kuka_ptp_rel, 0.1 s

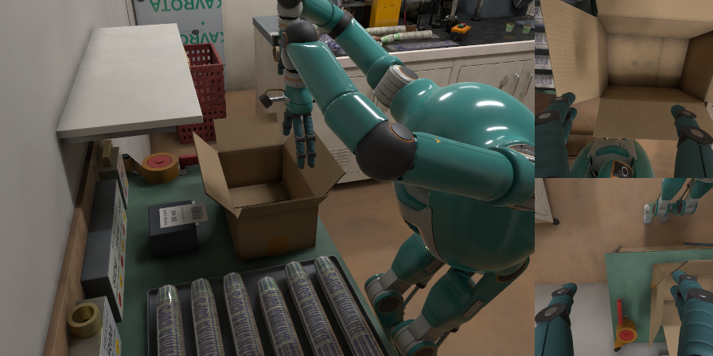R joints 134 107 -75 113 119 -114 -50, 354 -383 283, 0 -2 -100, -1 100 -2, 126, tips 0 -75 146, 12 74 147, -12 74 147. L joints 129 35 -60 85 -72 109 -6, 438 -31 265, 0 0 -100, 0 -100 0, 126, tips 0 75 145, 12 -74 147, -12 -74 147. Torso joints 411. Base. Camera 700 753 727, -20 -81 -56, -97 24 0

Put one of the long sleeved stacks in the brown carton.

R: PTP_REL {A1 -0.01, A2 -0.08, A3 0.05, A4 0.06, A5 0.04, A6 0.00, A7 0.15}
L: PTP_REL {A1 0.44, A2 2.43, A3 -1.44, A4 1.92, A5 1.52, A6 -1.14, A7 2.09}
L: GRIP(122.1)
L: SET_thumb({thumb_x 0.0, thumb_y -8.0, thumb_z 0.0})
L: SET_index({index_x 0.0, index_y 8.0, index_z 0.0})
L: SET_middle({middle_x 0.0, middle_y 8.0, middle_z 0.0})
